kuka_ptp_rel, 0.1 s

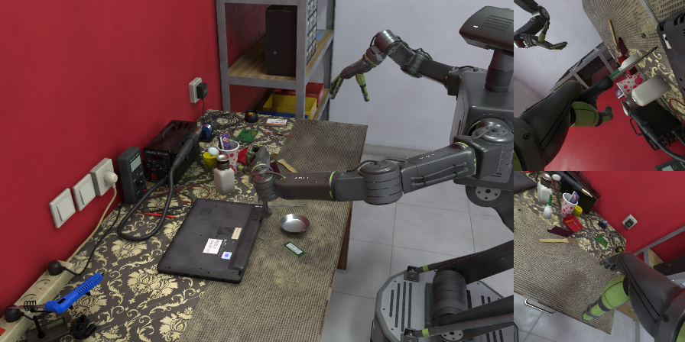R joints 79 56 -50 125 68 -101 58, 439 -225 220, 0 0 -100, 100 0 0, 96, tips 15 -12 123, 21 106 124, 4 106 125, -13 107 122, -28 104 102. L joints 88 41 -107 54 17 50 -16, 707 203 167, 91 -41 -8, 41 91 4, 0, tips 34 -44 120, 21 -42 64, 5 -40 64, -10 -37 60, -23 -37 55. Torso joints 290. Camera 285 1382 880, 26 -82 -52, -96 -29 -2

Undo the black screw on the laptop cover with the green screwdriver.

R: PTP_REL {A1 0.05, A2 -0.01, A3 0.02, A4 0.07, A5 0.04, A6 -0.07, A7 0.06}
L: PTP_REL {A1 -0.08, A2 -0.04, A3 0.09, A4 -0.21, A5 -0.02, A6 0.47, A7 0.16}
L: SET_index({index_x 0.5, index_y 2.6, index_z 2.4})
L: SET_middle({middle_x -0.3, middle_y -0.3, middle_z 2.3})
L: SET_ring({ring_x -0.9, ring_y 0.3, ring_z 3.2})
L: SET_little({little_x 0.6, little_y 2.0, little_z 3.2})
